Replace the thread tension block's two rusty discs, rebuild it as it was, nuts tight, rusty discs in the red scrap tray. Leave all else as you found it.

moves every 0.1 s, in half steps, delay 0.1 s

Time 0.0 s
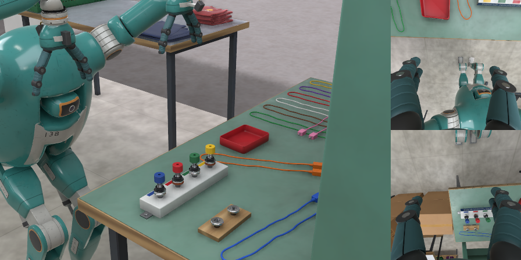C525 R416609547499600500567501574126t500425646i512574647m488574647e350572521 L488602609500600500434500425126t500575645i512426647m488426647e490571679

hold
B504499500
B513496500
B525493500
B537489500
B547486500
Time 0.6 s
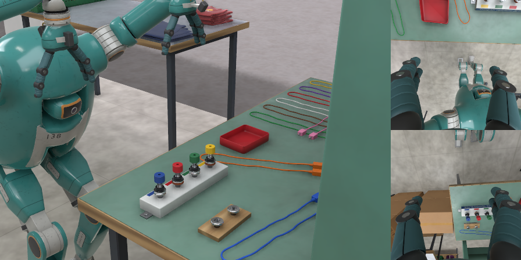C525 R420608542500600500567501574126t500425646i512574647m488574647e353572516 L492601603500600500434500425126t500575645i512426647m488426647e493571674

B555484500
B559483500
B561482500
B560482500
B556484500
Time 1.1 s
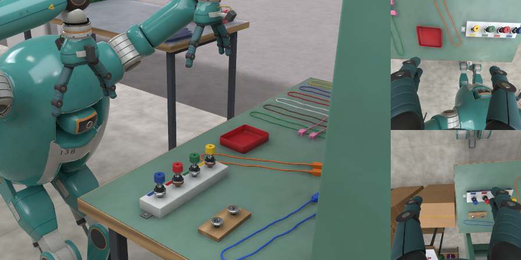C525 R435609517499600500567501574126t500425646i512574647m488574647e369572490 L507602578500600500434500425126t500575645i512426647m488426647e509572648

B549486501
B540488501
B530491500
B518495499
hold
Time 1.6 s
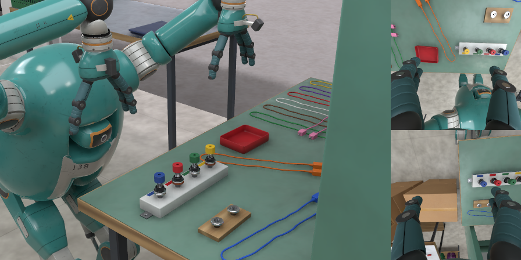C525 R449609494499600500567500574126t500425646i512574647m488574647e383572468 L521602556500600500434500425126t500575645i512426647m488426647e523571626

hold
hold
hold
hold
hold
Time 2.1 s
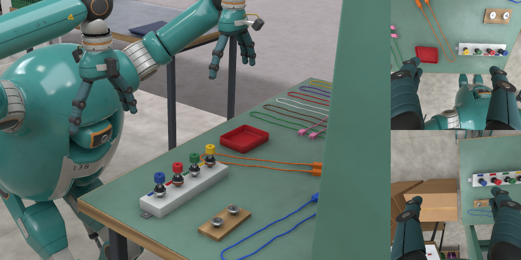C525 R450609493499600500567500574126t500425646i512574647m488574647e384572467 L522602555500600500434500425126t500575645i512426647m488426647e524571625

hold
R510508512500516500500t500501500i500499500m500499500 L504514509500486500500t500498500i500502500m500502500
R527518523500536500500t500510500i500490500m500490500e531502500 L512530518500470500500t500490500i500510500m500510500
R542526539500556500500t500512500i500488500m500488500e548498505 L520548531500454500500t500488500i500512500m500512500e517534536
R554534551500572500500t500511500i500489500m500489500e554488516 L523560538500442500500t500489500i500511500m500511500e517540546
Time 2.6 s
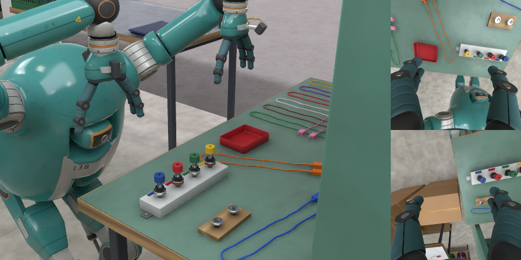C525 R453611497499600500579500561121t500430646i512568647m488568647e387572467 L523606558500600500446500416121t500570646i512432647m488432647e524573627

R564540559500586500500t500508499i500490499m500490499e564482527 L527570544500432500500t500492500i500511500m500511500e510538555
R569544566500596500500t500507500i500489500m500489500e579492528 L527574546500426500500t500493500i500511500m500511500e509542557
R572546568500602498500t500506500i500489500m500489500e588508526 L527576546498426500500t500494500i500511500m500511500e509546557
R574548570500604498500t500506500i500488500m500488500e594520525 L529576547500424500500t500494500i500511500m500511500
R574546570502604498500t500507500i500489500m500489500e588514536 L529574547500424500500t500494500i500511500m500511500
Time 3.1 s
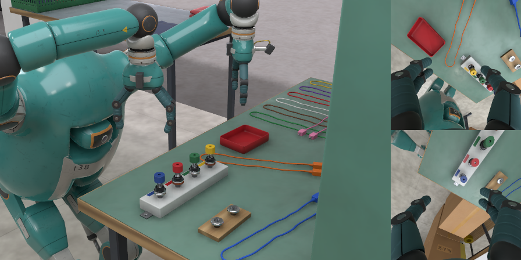C525 R469621512499600499599501490094t500442646i512553647m488553647e406571473 L530623569500600500501500400094t500558646i512447647m488447647e528584641

R574548570502602498500t500507500i500489500m500489500e585514543 L527574546500426500500t500493500i500511500m500511500
R574546570500602498500t500508500i500488500m500488500e581512552 L525572544500430500500t500492500i500511500m500511500
R572548570502602500500t500509500i500488500m500488500e575504563 L524564540500436500500t500491500i500512500m500512500
R572548570502604500500t500509500i500495500m500495500e567500573 L520552533500448500500t500491500i500505500m500505500
R572544568500602498500t500509500i500495500m500495500e565506575 L515536524500462500500t500491500i500505500m500505500
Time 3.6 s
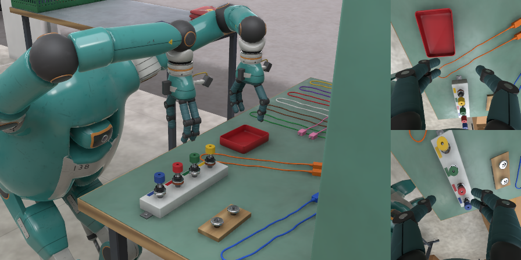C525 R489634531499600500549500413067t500452646i512537647m488537647e429574487 L537643581500600500563500422068t500548646i512463647m488463647e526593655

R566542561500592498500t500509500i500497500m500497500e563526564 L506520511500480500500t500491500i500504500m500504500
R559538554500582498500t500502499 Lt500497500i500501500m500501500
R545530543502564498500t500511498i500489498m500489498 L500500500t500493499i500508499m500508499
R530518529502544498500t500505500i500499500m500499500 Lt500497500i500502500m500502500
R515510515500524498500 Lt500495500i500501500m500501500
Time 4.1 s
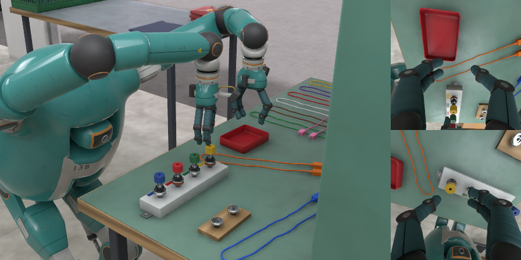C525 R506645547500600500468500405046t500465645i512528646m488528646e445579504 L539648584500600500576500435050t500536646i512470647m488470647e525595658

R505504505500508500500t500501501 Lt500491498i500505499m500505499
Ri500502500m500502500 Lt500497500i500499500m500499500
hold
R500500500500500500500t500504500i500495500m500495500
R500504500500508500500t500505500 Li500498500m500498500
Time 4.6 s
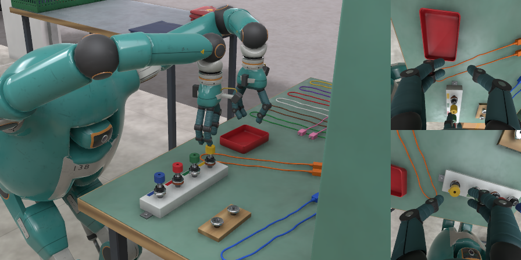C525 R508646549500600500462500408046t500468646i512531647m488531647e446580507 L539648584500600500576500435043t500531645i512471647m488471647e525595658

R502508500500516500500t500505500i500495500m500495500 Lt500501500
R502512502500526500500t500506499i500496499m500496499
R503516504500532500500t500502500i500499500m500499500
R503514504500530500500
R502514502500524500500
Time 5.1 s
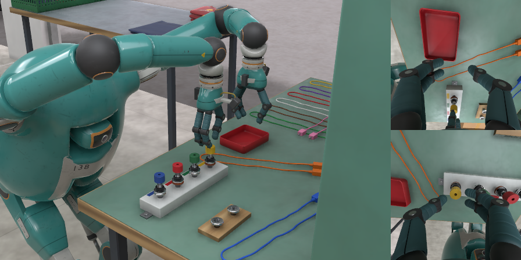C525 R508649549500600500444500417033t500474645i512525646m488525646e447580508 L539648584500600500576500435046t500532646i512469647m488469647e525595658

R502522500500514500500
R500532500e504506501
R500522500
hold
hold
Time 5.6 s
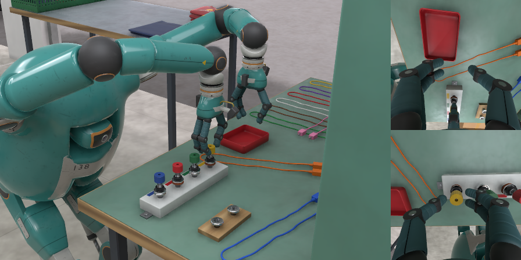C525 R509654549500600500437500423034t500474646i512525647m488525647e448581508 L539648584500600500576500435046t500532646i512469647m488469647e525595658

Rt500504500i500496500m500496500
R500500500t500505500i500495500m500495500
Rt500505500i500495500m500495500
Rt500505500i500495500m500495500
Rt500505500i500495500m500495500
Rt500501500i500499500m500499500
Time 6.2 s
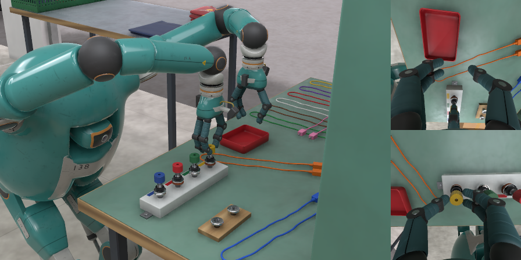C525 R509655549500600500437500423023t500480646i512520647m488520647e448581508 L539648584500600500576500435046t500532646i512469647m488469647e525595658

Rt500506498i500496499m500496499
Rt500512495i500492497m500492497
Rt500519492i500487495m500487495
Rt500519492i500487495m500487495
Rt500520491i500486495m500486495
hold
Ri500487495
R498500498500492500500t500518492
R498500498500454500500
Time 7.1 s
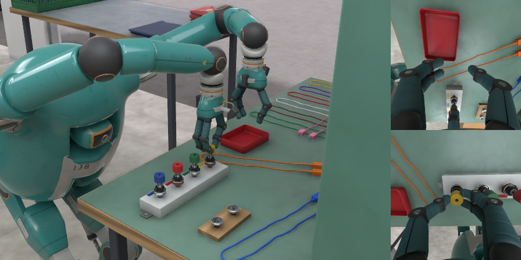C525 R509655549500600500437500422016t500483645i512516646m488516646e448581508 L539648584500600500576500435046t500532646i512469647m488469647e525595658

R498500498500412500500
R498498498500392498500i500488496m500488496e505520485
R496498499500388498500
R496500499498386500500e504520487
R497500496498386500500t500517493i500488496m500489496
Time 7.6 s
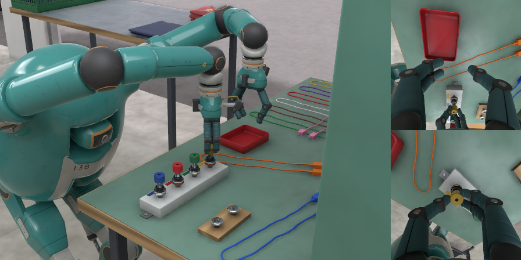C525 R508655550501600500506500400016t500483645i512516646m488516646e449586505 L539648584500600500576500435046t500532646i512469647m488469647e525595658

R497500496500386500500e504520487
R497498494500386500500t500516493i500489496
R497500494498388500500
R499500494498388500500t500515494e500518488
R499500494500386500500
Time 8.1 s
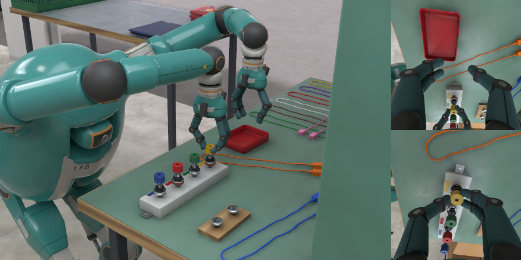C525 R508655549500600500594500465016t500483645i512516646m488516646e450592502 L539648584500600500576500435046t500532646i512469647m488469647e525595658

R499500494500386500500
R501500494498388500500e501514494
R501500494498386500500
R501498494498386500500
R501500494500386500500e501512494
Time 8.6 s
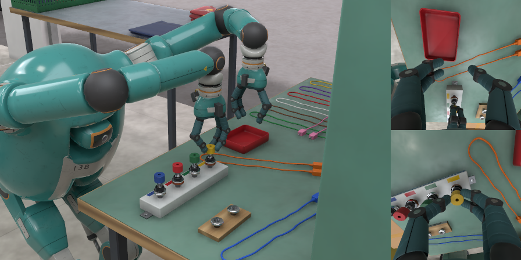C525 R508655549500600500577500564016t500483645i512516646m488516646e451596500 L539648584500600500576500435046t500532646i512469647m488469647e525595658

R503500493500388500500
R503500495498388498500
R503500495498388498500
R503500495498388500500e502510500
R504500497498388500500
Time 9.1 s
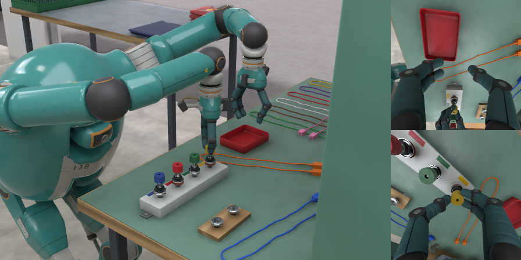C525 R508655549500600500484500599016t500484645i512517646m488517646e452601499 L539648584500600500576500435046t500532646i512469647m488469647e525595658

R504500497500386500500
R502500498500386500500e502508500
R502500500498388498500
R502498500498388498500
R500498500500388500500t500510496i500492497m500491497
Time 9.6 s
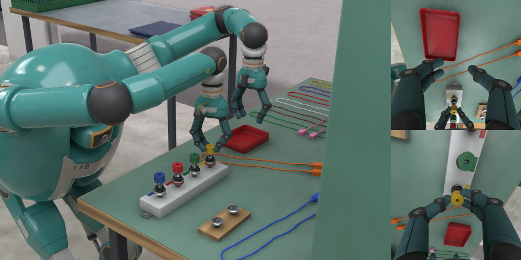C525 R509654549500600500406500535016t500483645i512517646m488517646e453603500 L539648584500600500576500435046t500532646i512469647m488469647e525595658

R500500500500388500500t500504499i500497499m500497499e502506502
R500500498500394498500t500499500i500501500m500501500
R500500498498434498500t500498500i500502500m500502500
R500500498498476500500t500498499i500504500m500504500
R500500500500496500500t500497499i500505500m500505500
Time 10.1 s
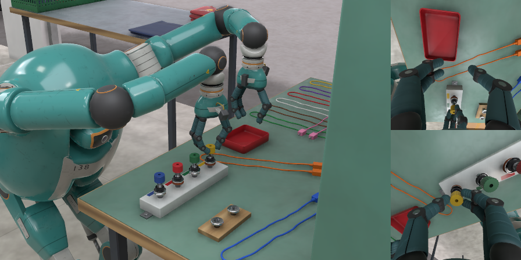C525 R509654549500600500410500456020t500480645i512518646m488518646e453605500 L539648584500600500576500435046t500532646i512469647m488469647e525595658

Ri500504500m500504500
R500500500500508500500m500502500
R500500500500546500500t500498500
R500500498500586500500t500498501i500501500e495490497
R500500498502604500500
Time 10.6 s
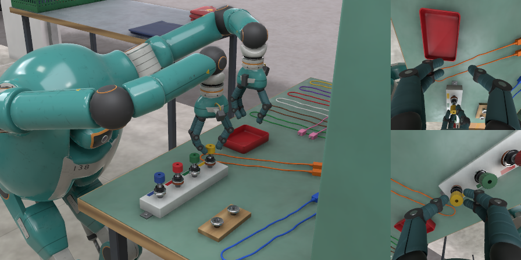C525 R509654549500600500403500477028t500477645i512522646m488522646e453605500 L539648584500600500576500435046t500532646i512469647m488469647e525595658

R500500498502608500500
R500500498500610500500m500501500e496488499
R500500498500610500500
R500498498500608500500
R498500500502608502500e496488499
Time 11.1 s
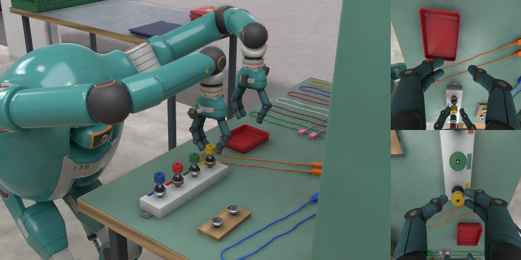C525 R509654548501600499422501563030t500476646i512523646m488523646e452603499 L539648584500600500576500434046t500532646i512469647m488469647e525595658

R498500500502610500500
R498500498500610500500
R498500500500608500500e496486501
R498500500502608500500
R498500500502610500500
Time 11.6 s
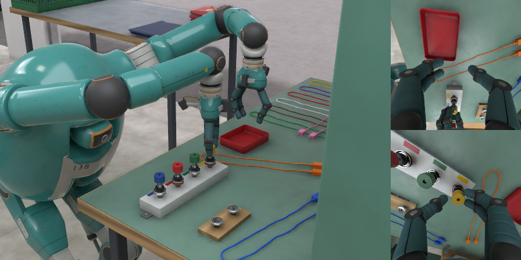C525 R508654548501600499522500598030t500476646i512523646m488523646e452599499 L539648584500600500576500435046t500532646i512469647m488469647e525595658

R498500500502610502500e496484503
R498500502500608502500
R498498502500608500500
R500500502500610500500e497482507
R500500502502610500500
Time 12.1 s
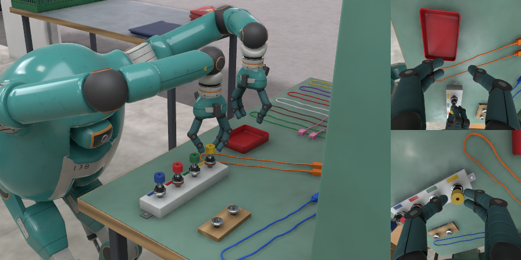C525 R508654549500600500594500533030t500476646i512523646m488523646e451596500 L539648584500600500576500435046t500532646i512469647m488469647e525595658

R500500502500610500500
R500500502500608500500e495482507
R500500502500608500500
R500500502502610500500e496478509
R502500502502610500500
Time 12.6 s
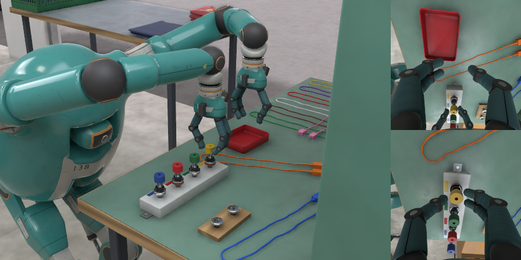C525 R508654549500600500578500437030t500476646i512523646m488523646e450591502 L539648584500600500576500435046t500532646i512469647m488469647e525595658

R502500502500610500500t500504500i500497500m500496500
R500500502500608500500t500505500i500496500m500495500e494478511
R502500500500600500500t500505500
R502498500500564500500t500505500i500496500m500495500
R500500500500524500500t500501500i500499500m500499500
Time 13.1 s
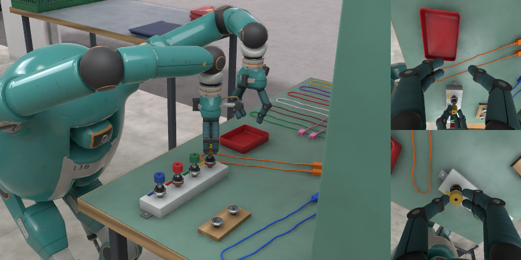C525 R508654549500600499494499400022t500480646i512519646m488519646e449586505 L539648584500600500576500435046t500532646i512469647m488469647e525595658

Rt500504498i500498499m500498499
Rt500509496i500495498m500495498
R500500500500492500500t500515493i500490496m500490496
R500500498500454500500t500515494
R500498498500412500500t500515494i500490497m500491497e502514489
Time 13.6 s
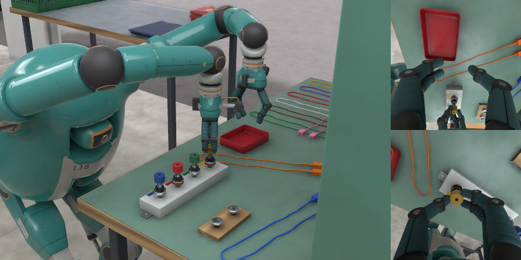C525 R508655549500600499491499400016t500483645i512517645m488515645e449585505 L539648584500600500576500435046t500532646i512469647m488469647e525595658

R499498496500394500500
R499498496500390500500e502516489
R499498496500390500500
R497498496500390500500
R499498496500390500500e502518489
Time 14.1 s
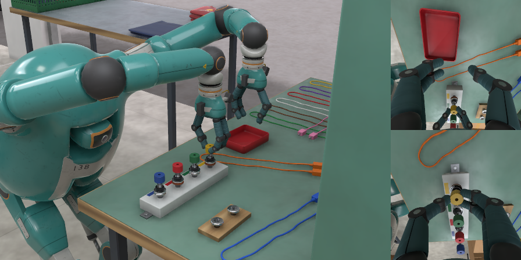C525 R508655549500600500574500433015t500483645i512516645m488515645e450590502 L539648584500600500576500434046t500532646i512469647m488469647e525595658

R499498496498388500500
R499498496498390498500
R499498496500390500500e503516493
R501498496500390500500
R501498496498390500500e502510498
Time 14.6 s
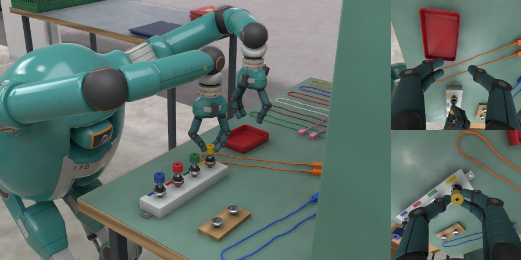C525 R508654549500600500596500529015t500484644i512517646m488515646e451595500 L539648584500600500576500435046t500532646i512469647m488469647e525595658

R501498496498390500500
R501498496498390500500
R501498496500388500500e504514497
R502500498500388500500t500512495i500489496m500490496
R502500498498390500500
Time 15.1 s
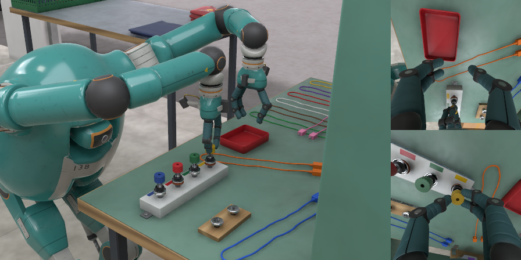C525 R508654548500600500514500599015t500485644i512517646m488516646e451599499 L539648584500600500576500435046t500532646i512469647m488469647e525595658

R502498498498390500500e502508502
R500498498498390500500
R500500498498390498500
R500500498500390500500e500506498
R500498498498388500500
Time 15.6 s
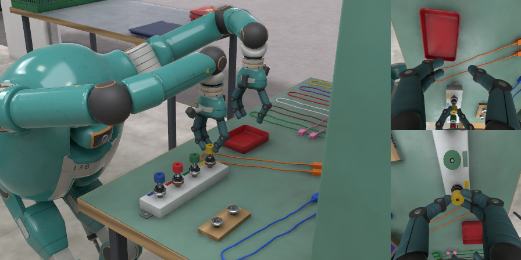C525 R509654549500600500423500563015t500485644i512517646m488516646e452603499 L539648584500600500576500435046t500532646i512469647m488469647e525595658

R500498498498390500500
R500498498498390500500t500509496i500492497m500492497
R500498498500390498500t500503499i500497499m500497499e500502498
R497498496500398498500t500499500i500501500m500501500
R499500496498436500500t500498500i500503500m500503500
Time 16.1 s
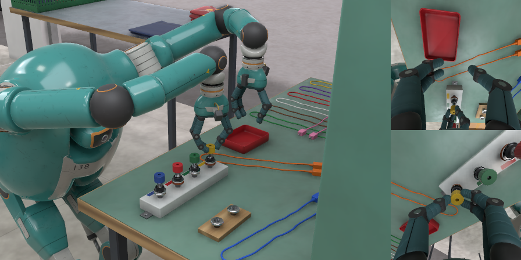C525 R509654549500600500403500476015t500484645i512516646m488516645e453605500 L539648584500600500576500435046t500532646i512469647m488469647e525595658

R501500496498476500500t500498499i500504500m500504500
Rt500498499i500504500m500504500
Ri500502500m500503500
R498500502500508500500t500499500m500502500
R500500502500546500500m500501500
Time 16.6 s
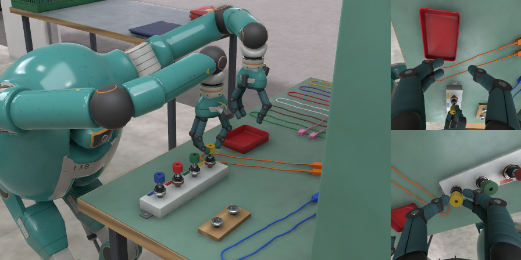C525 R509654549500600500413500450024t500479644i512520646m488521646e453605500 L539648584500600500576500434046t500532646i512469647m488469647e525595658

R500500500502586500500t500498501i500501501
R500500498502606500500t500497501i500502501m500501501e498490498
R500500498500610500500
R500500498500610502500m500502501
R500500498502610500500i500501500m500501500e498490498
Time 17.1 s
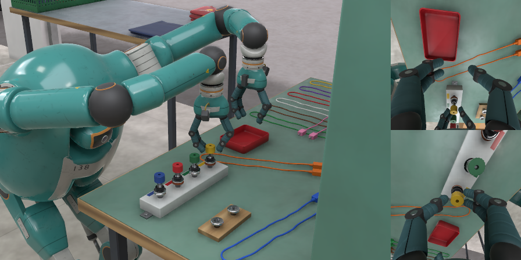C525 R509654549500600500405500530028t500477645i512522646m488522646e453604500 L539648584500600500576500435046t500532646i512469647m488469647e525595658

R500500498500610500500
R498498498500612500500e496486499
R498500500502610500500 L500500500
R498500498502610500500e495486497
R498502498500610502500
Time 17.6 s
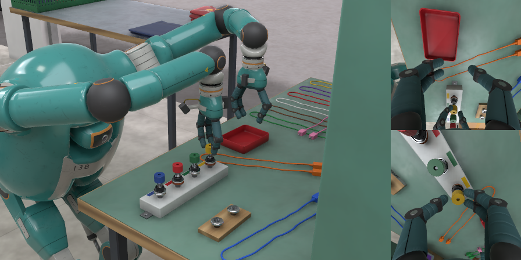C525 R508654548501600500467500594029t500477645i512523646m488523646e452601499 L539648584500600500576500435046t500532646i512469647m488469647e525595658

R498500500500610502500
R498502502500610500500e496486503
R498500502502610500500
R498498500502610500500
R498498500500610500500e494480503
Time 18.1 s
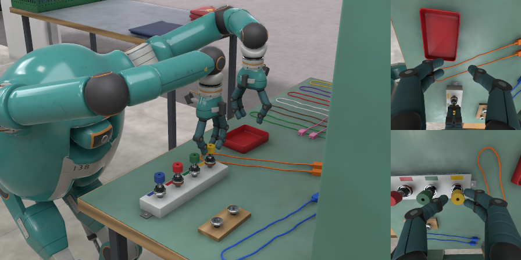C525 R508654548500600500571500570029t500477645i512523646m488523646e451598500 L539648584500600500576500435046t500532646i512469647m488469647e525595658

R498500502500610500500
R500500502500612500500
R500500502502610500500e497482507
R500500502502610500500
R500500502500610500500
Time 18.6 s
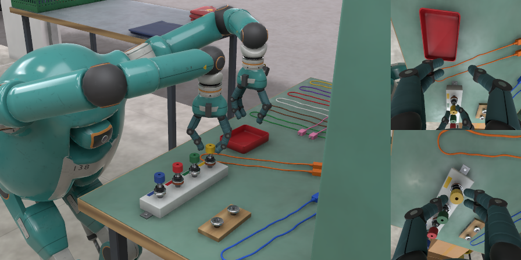C525 R508654549500600500597500476029t500477645i512523646m488523646e450593501 L539648584500600500576500435046t500532646i512469647m488469647e525595658

R500500502500610500500t500504500i500496500m500496500e496480509
R503500504502610500500t500505500i500495500
R500500502502604500500t500505500m500496500e498480511
R500500500500566500500t500504500i500495500m500495500
Ri500499500m500499500
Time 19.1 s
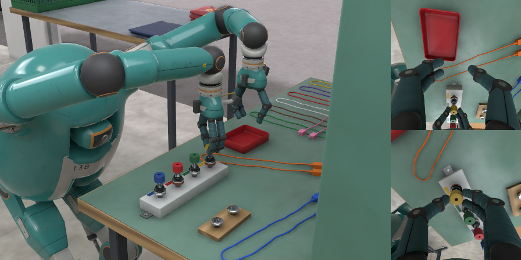C525 R508654549500600500535500406021t500481646i512519647m488519646e449588503 L539648584500600500576500435046t500532646i512469647m488469647e525595658

Rt500508497i500495498m500495498
R502500500t500513494i500491496m500492497
R502500500500492500500t500515493i500489496m500490496
R500500498500454500500t500516494i500488496m500491497
R500498498500414500500e502514491
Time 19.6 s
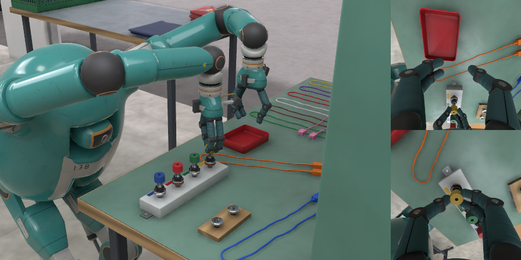C525 R508654549500600500537499407015t500483645i512517646m488514645e449588504 L539648584500600500576500435046t500532646i512469647m488469647e525595658

R500498498500394500500
R500498498500390500500i500488496
R499498496500388500500e502516491
R499500496498388500500
R499498496498390500500t500513494m500493498
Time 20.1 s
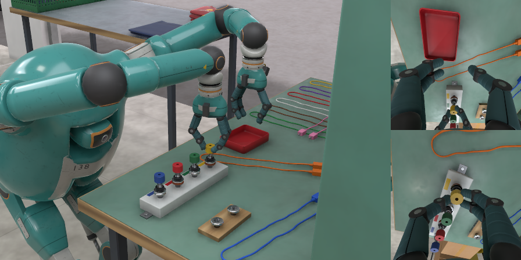C525 R508654549500600500598500480015t500484645i512517646m488514645e450593501 L539648584500600500576500435046t500532646i512469647m488469647e525595658

R499498496500390500500e503516493
R499500496500390500500t500512495i500488496
R501498496500390500500
R501500496498390500500i500488496e502512498
R502500498498388500500t500511496
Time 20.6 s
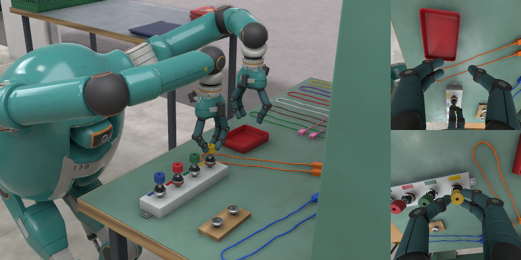C525 R508654549500600500568500573015t500484645i512518647m488515646e451598499 L539648584500600500576500435046t500532646i512469647m488469647e525595658

R500498498498388500500
R499498496500390500500e501512496
R501500496500390500500t500510496i500489496
R500500498498390500500t500509496m500493497e502508502
R500500498498388498500t500508496i500489496
